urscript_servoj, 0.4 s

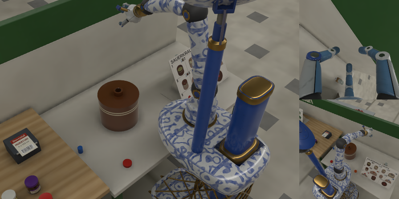R joints -4 12 -10 106 10 10 55, 660 -59 452, 78 -8 -62, 18 -92 35, 55, tips 0 -36 146, 31 18 146, -31 18 147. Torso joints 583. Base. Camera -578 931 1381, 52 -50 -69, -67 -74 2
servoj([-0.0614, 0.2012, -0.1798, 1.8578, 0.1753, 0.1811, 0.9517])
rq_move(156)
set_thumb([0.000, -0.036, 0.146])
set_index([0.031, 0.018, 0.146])
set_middle([-0.031, 0.018, 0.147])
set_torso([0.583])
set_base([0.000, 0.000, 0.0000])

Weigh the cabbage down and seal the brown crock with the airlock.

servoj([-0.0751, 0.1885, -0.1910, 1.8719, 0.1640, 0.1748, 0.9625])
rq_move(155)
set_index([0.031, 0.018, 0.147])
set_base([-0.013, 0.001, 0.0222])
